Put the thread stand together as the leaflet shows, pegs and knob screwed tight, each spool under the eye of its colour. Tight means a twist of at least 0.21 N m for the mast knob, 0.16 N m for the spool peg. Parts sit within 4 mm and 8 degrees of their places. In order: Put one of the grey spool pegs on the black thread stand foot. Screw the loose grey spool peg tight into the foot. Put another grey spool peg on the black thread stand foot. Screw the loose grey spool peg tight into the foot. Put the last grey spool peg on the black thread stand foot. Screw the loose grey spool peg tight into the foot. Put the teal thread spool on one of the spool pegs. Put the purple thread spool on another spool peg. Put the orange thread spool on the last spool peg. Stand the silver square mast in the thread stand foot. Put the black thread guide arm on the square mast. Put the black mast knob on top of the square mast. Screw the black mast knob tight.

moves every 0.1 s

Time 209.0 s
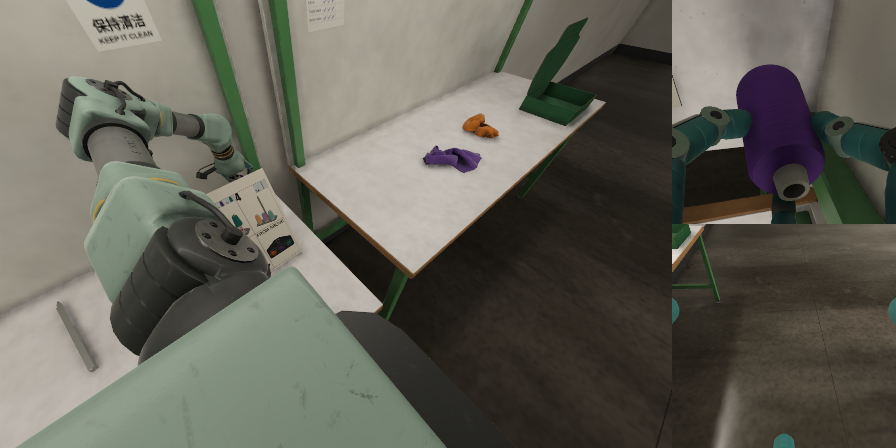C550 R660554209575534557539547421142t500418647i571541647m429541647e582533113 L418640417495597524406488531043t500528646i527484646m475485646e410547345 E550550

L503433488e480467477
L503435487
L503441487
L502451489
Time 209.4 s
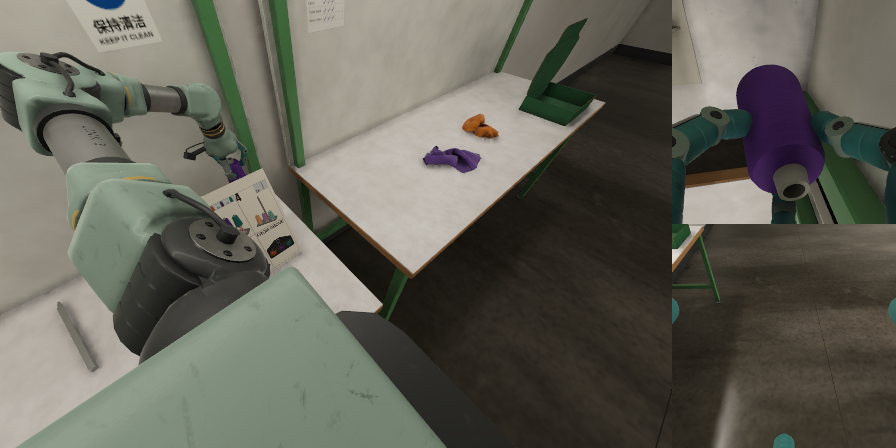C550 R660554209575534557539547421142t500418647i571541647m429541647e582533114 L419621414495597524406488531043t500528646i527484646m475485646e404537338 E550550

L502462491
L501475495
L501486497
hold
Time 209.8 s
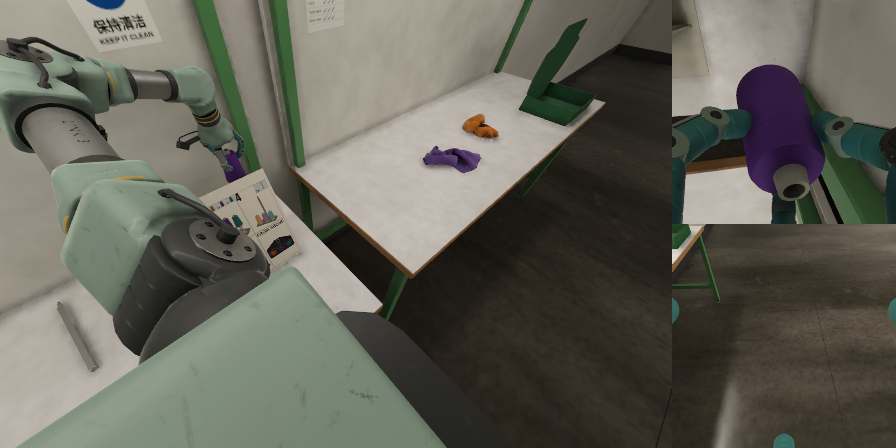C550 R660555209575534557539547421142t500418647i571541647m429541647e582533114 L419613412495597524406488531043t500528646i527484646m475485646e402533335 E550550

hold
hold
hold
B496500500
B489500500
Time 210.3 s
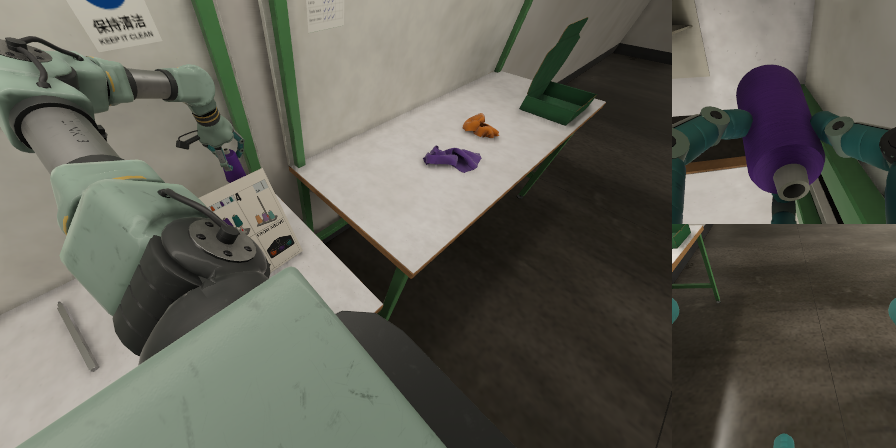C550 R659555209575535557539547421142t500418647i571541647m429541647e582533113 L419613412495597524406488531043t500528646i527484646m475485646e402532335 E550550

Lt500486495i481514491m518510492 B480500500
B471500500
B463500500
B456500500
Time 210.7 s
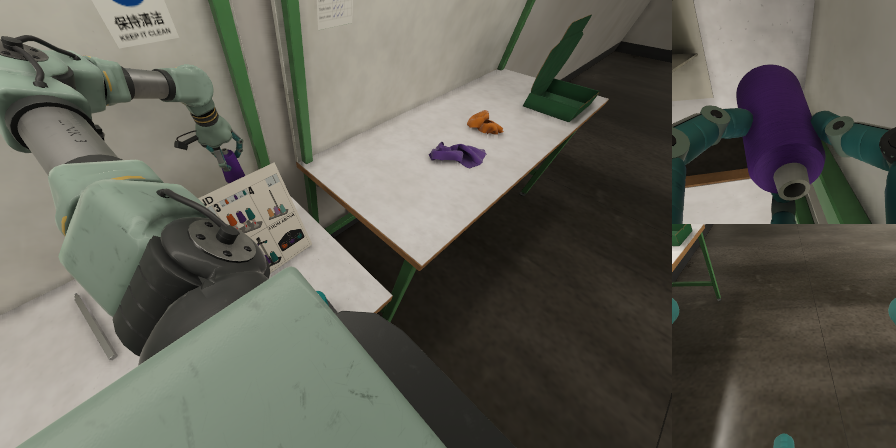C550 R659555209574534558540547421142t500418647i571541647m429541647e584533113 L415614408495597524405488529043t500529646i527484646m475485646e401533331 E550550

B449500500
B443500500
B438501500
B433501500
